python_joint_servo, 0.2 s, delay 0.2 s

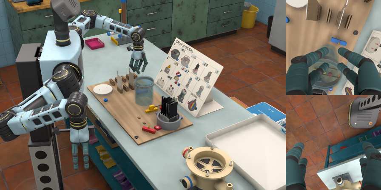R joints 109 147 -80 136 -86 115 79, 131 -489 319, 0 0 -100, 0 100 0, 112, tips 19 -66 131, 19 66 131, -19 66 131, -19 -66 131. L joints 86 81 -98 108 -94 79 67, 419 387 184, 0 -1 -100, 77 63 -1, 17, tips 18 17 131, 19 -17 131, -19 -17 131, -19 17 131. Torso joints 825. Base. Camera 248 -1570 1248, 8 84 -53, 100 -10 0
right.servo_j([1.901, 2.560, -1.404, 2.380, -1.509, 2.012, 1.382])
right.gripper.move(0.112)
right.move_thumb(0.019, -0.066, 0.131)
right.move_index(0.019, 0.066, 0.131)
right.move_middle(-0.019, 0.066, 0.131)
right.move_ring(-0.019, -0.066, 0.131)
left.servo_j([1.506, 1.409, -1.712, 1.881, -1.634, 1.376, 1.162])
left.gripper.move(0.017)
left.move_thumb(0.018, 0.017, 0.131)
left.move_index(0.019, -0.017, 0.131)
left.move_middle(-0.019, -0.017, 0.131)
left.move_ring(-0.019, 0.017, 0.131)
torso.move(0.825)
base.move(0.000, 0.000, 0.000)

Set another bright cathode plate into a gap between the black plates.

right.servo_j([1.901, 2.559, -1.405, 2.380, -1.510, 2.011, 1.382])
left.servo_j([1.471, 1.555, -1.712, 1.865, -1.639, 1.349, 0.741])
left.gripper.move(0.018)
left.move_middle(-0.019, -0.016, 0.131)
left.move_ring(-0.019, 0.016, 0.131)
